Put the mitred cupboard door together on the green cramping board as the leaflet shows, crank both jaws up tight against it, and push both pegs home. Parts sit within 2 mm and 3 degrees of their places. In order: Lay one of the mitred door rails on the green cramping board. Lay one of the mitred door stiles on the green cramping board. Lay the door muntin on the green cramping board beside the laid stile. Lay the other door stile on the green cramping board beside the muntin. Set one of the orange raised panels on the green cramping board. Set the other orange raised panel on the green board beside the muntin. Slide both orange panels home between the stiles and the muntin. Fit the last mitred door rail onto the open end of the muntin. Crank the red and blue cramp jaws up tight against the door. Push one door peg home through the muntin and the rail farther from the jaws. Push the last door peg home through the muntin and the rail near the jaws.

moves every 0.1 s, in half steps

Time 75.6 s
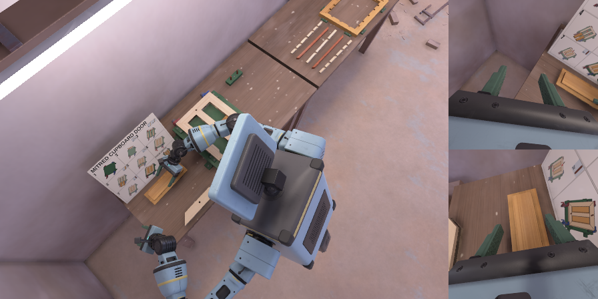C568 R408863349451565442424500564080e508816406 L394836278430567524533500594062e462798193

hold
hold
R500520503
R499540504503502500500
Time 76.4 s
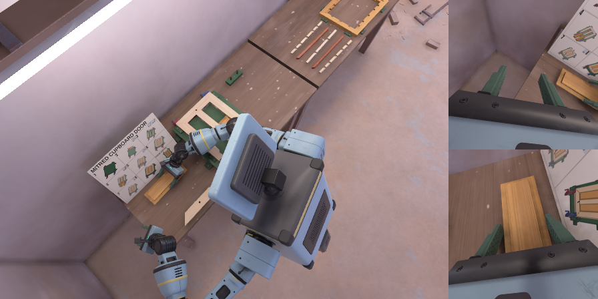C568 R408873349451566443424500565080e508821403 L394836278430567524533500594062e462798193

hold
R500500500500500500462
hold
hold
hold
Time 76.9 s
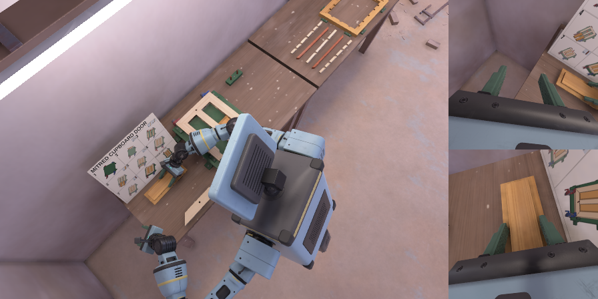C568 R408873349451566443424500565055e508821403 L394836278430567524533500594062e462798193

hold
hold
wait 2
R500476500
R500448500
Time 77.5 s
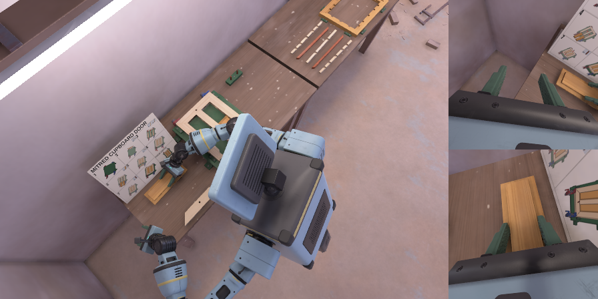C568 R408871349451566443424500565054e508820404 L394836278430567524533500594062e462798193

R500414500
R500394500
R500382500
R500388500e496432515
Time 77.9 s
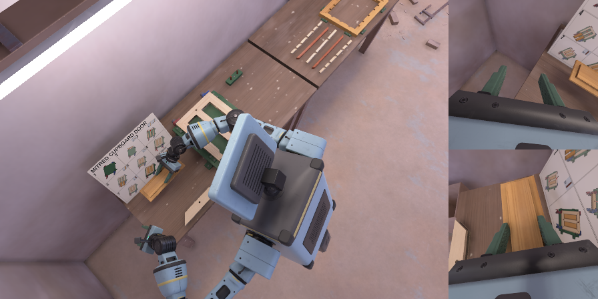C568 R408850349451566443424499565054e507808409 L394836278430567524533500594062e462798193

R501414498
R500442500
R500470500
hold
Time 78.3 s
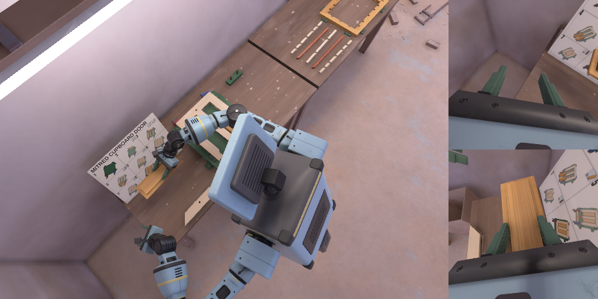C568 R409836349451566443424500565054e507800410 L394836278430567524533500594062e462798193

hold
hold
B498499496
B490497486
B480494471
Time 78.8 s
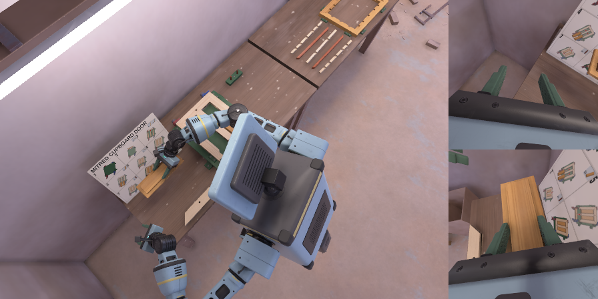C568 R409837350450566444425500566054e511800411 L394837279430567525534500594062e462798195

B470491457
B462489444
B456488436
B453487430
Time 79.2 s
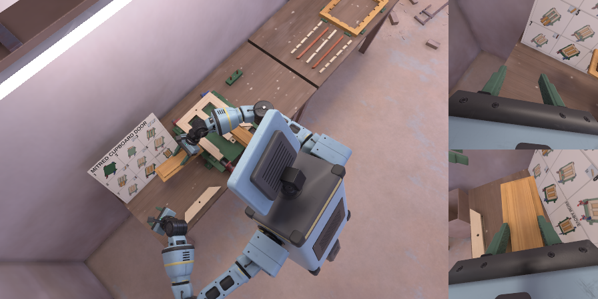C568 R436837371442566453437500577054e544800414 L409836304435567536549500587062e462798208

B452487428
B453488431
B456489436
B463490446
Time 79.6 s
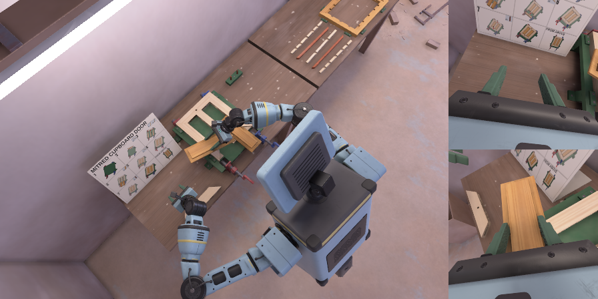C568 R475836391433566466455500589054e589800409 L434836330444567549566500575062e465798226

R496500499 B472492458
B480494470
B491497486
hold
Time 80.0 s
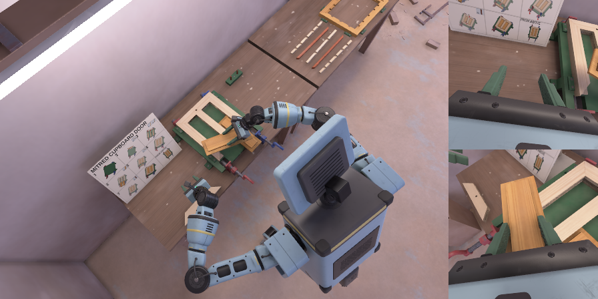C568 R493836396430566473463499593054e608800404 L447836340449567554573500568062e467798234

hold
hold
hold
hold
